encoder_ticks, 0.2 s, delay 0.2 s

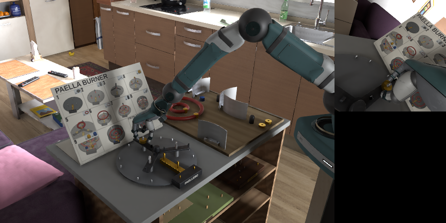R joints 33 50 92 1 0, 610 -337 63, 0 0 -100, 84 -54 0, 16, tips 15 25 124, 15 70 125, 7 44 70. Torso joints 653. Base. Camera 778 742 751, -21 -86 -46, -97 23 1
2422,2615,3094,2063,2049,16,15,25,124,15,70,125,7,44,70,653,0,0,2048

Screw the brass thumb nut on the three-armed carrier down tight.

2422,2615,3094,2063,2049,10,-3,31,124,32,65,125,7,44,69,653,0,0,2048
